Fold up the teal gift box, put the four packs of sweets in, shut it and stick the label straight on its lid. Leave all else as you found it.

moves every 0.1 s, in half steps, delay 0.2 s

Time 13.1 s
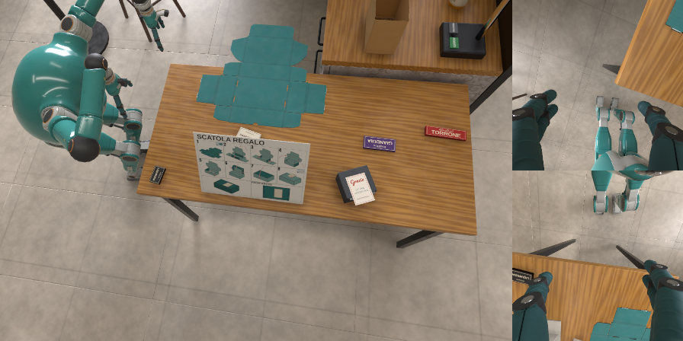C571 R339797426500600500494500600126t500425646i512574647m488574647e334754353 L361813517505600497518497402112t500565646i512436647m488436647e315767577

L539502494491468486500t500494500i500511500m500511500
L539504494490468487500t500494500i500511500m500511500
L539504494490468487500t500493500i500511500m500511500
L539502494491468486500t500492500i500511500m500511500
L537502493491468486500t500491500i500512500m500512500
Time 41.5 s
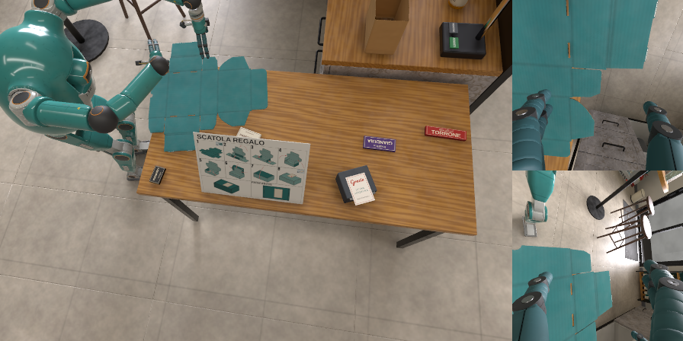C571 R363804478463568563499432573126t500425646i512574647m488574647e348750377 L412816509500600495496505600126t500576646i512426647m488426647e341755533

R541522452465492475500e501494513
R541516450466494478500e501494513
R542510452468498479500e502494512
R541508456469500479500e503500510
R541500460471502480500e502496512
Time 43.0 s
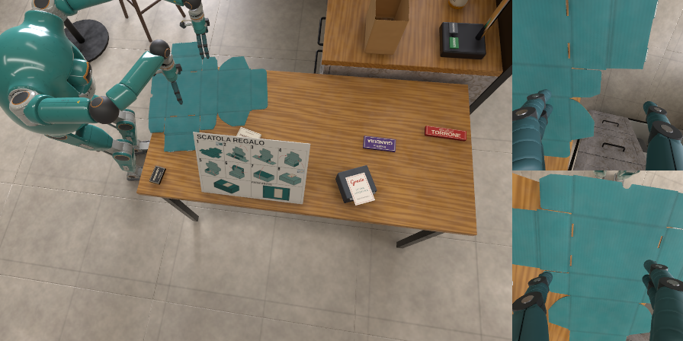C571 R389810448500600501480499598126t500425646i512574647m488574647e349747385 L412816509500600495496505600126t500576646i512426647m488426647e341755533

hold
Rt500506500i500494500m500494500 L500474500t500494500i500506500m500506500
Rt500512500i500488500m500488500 L500454500t500487500i500512500m500512500
R498498499t500511500i500489500m500489500 L500486500498498499500i500512500m500512500
Rt500509499i500491499m500491499 L500536500t500491500i500511500m500511500
Rt500503502i500497501m500497501 L500538500499500502500t500493500i500511500m500511500
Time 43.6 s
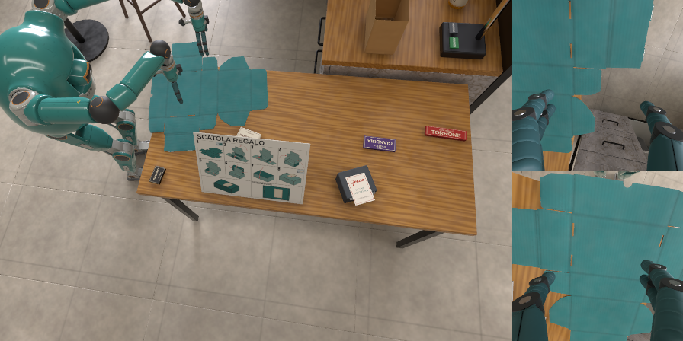C571 R389810448500600501480499598118t500431646i512567647m488567647e349747385 L412811509500600495497505600119t500569646i512433647m488433647e341753533

Rt500496500i500499500m500499500 L500514500t500494500i500511500m500511500
R500498500t500500499i500499500m500499500 Lt500494500i500511500m500511500
Lt500493500i500511497m500511497
Rt500504500i500499500m500499500 Lt500493499i500511492m500511492
Rt500515502i500489501m500489501 Lt500492499i500512486m500513486
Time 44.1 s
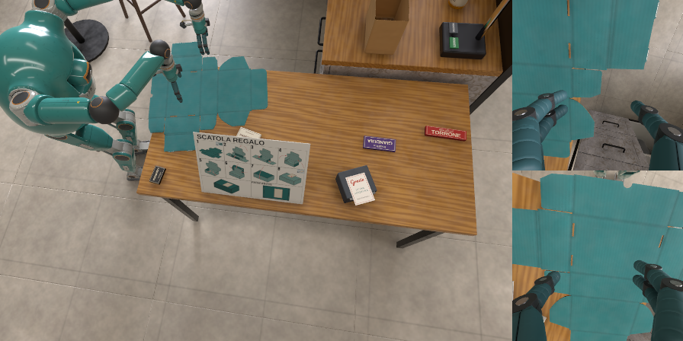C571 R389810448500600501480499598104t500437646i512559647m488559647e349747385 L412817509500600494496506600087t500556646i512452647m488452647e341756533

Rt500501500i500501500m500501500 Lt500491497i500512487m500512487
Rt500506500i500496500m500496500 Lt500491494i500509492m500509492
Rt500495499i500505499m500505499 Lt500491491i500504497m500503497
Rt500496499i500503499m500503499 Lt500487487i500502499m500502499
Lt500489490
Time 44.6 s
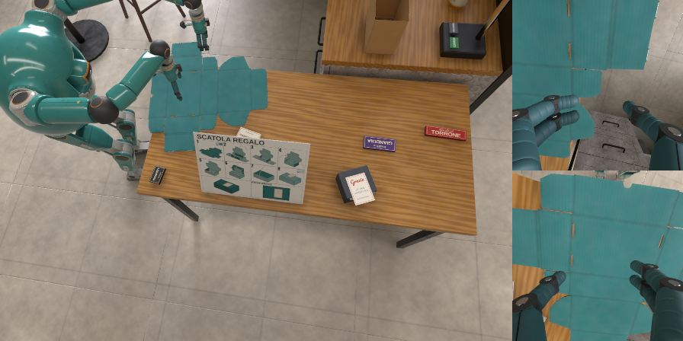C571 R389810448500600501480499598093t500445646i512555647m488555647e349747385 L412817509500600494496506600057t500543643i512470632m488470632e341756533

Lt500493499i500505498m500505498
Lt500506505i500501500m500501500
Lt500503500
Lt500499496
R499508502 L500510500496500499500t500496495
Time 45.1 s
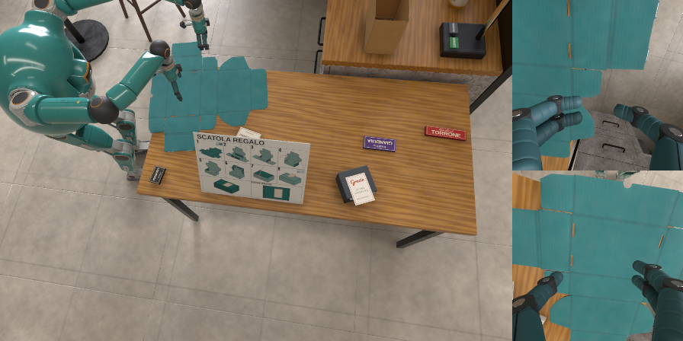C571 R389810448500600501480499598100t500441645i512558647m488558647e349747385 L412817509500600494496506600041t500531634i512473630m488473630e341756533

R500526504 L498530499489500500500t500500499i500501500m500501500
R502548507 L494554500480502501500t500494497i500506498m500506498
R503562508 L494572498475502499500t500498499i500499500m500499500
R501570509 L494582500470502499500i500498500m500498500
R500572511 L494580498466502499500
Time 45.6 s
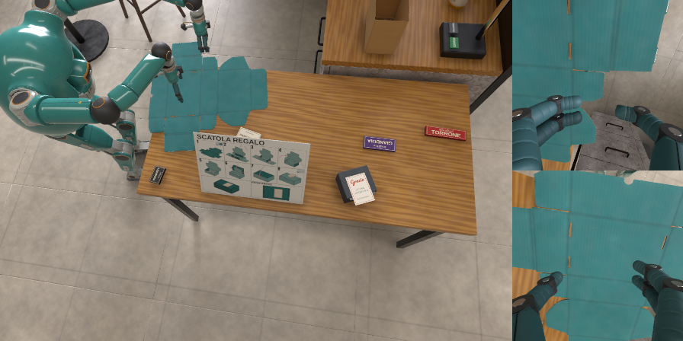C571 R389815449500600501480499598100t500441645i512558647m488558647e350750386 L411823508500599487496513599039t500530630i512474630m488474630e340760537

R501566509 L495568496468502498500
R500550504 L497548497473500498500
R499536502 L499528497481500499500
R499528502 L499512497489500500500
R500524500
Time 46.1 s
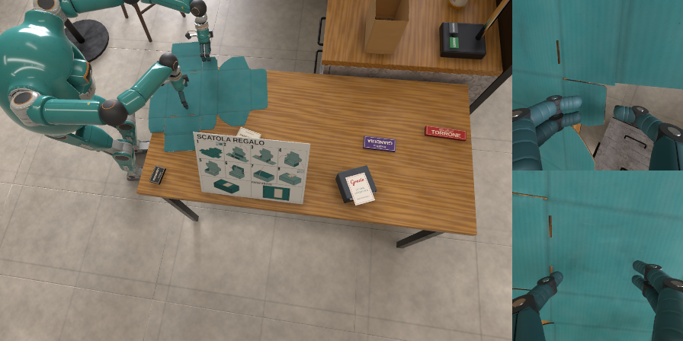C571 R390833451500600501480499598100t500441645i512558647m488558647e351760389 L410842507501591458498542591040t500529629i512472630m488472630e337776542

R501520498
R498514499500502500500
hold
R500512500 L502502501
hold
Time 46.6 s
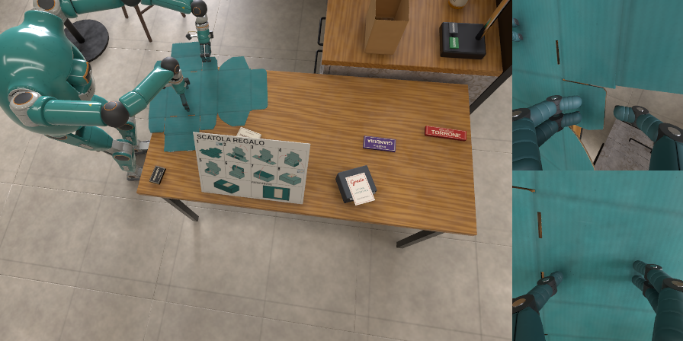C571 R390837451500600502480498598100t500441645i512558646m488558646e351762389 L410843506501590456498544590040t500529629i512472630m488472630e337776542

L502500501
Rm500501501
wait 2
Rt500501501
hold
L504500501
Rt500502500
L503500499
